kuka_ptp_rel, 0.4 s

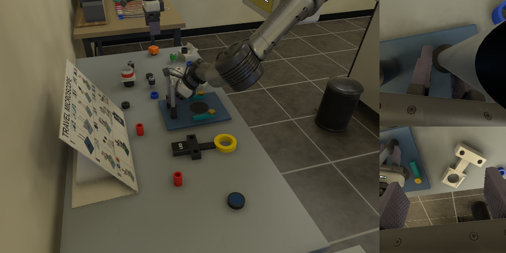R joints 80 29 -80 106 83 -97 76, 489 -83 296, 0 0 -100, 0 -100 0, 94. L joints 67 32 -116 111 8 -59 95, 460 82 54, 61 -23 -76, -35 -94 0, 25. Torso joints 389. Base. Camera 645 1016 694, -21 -74 -64, -96 27 -1

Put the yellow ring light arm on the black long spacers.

L: PTP_REL {A1 -0.03, A2 0.12, A3 -0.01, A4 0.17, A5 -0.21, A6 -0.01, A7 -0.01}
L: GRIP(44.3)
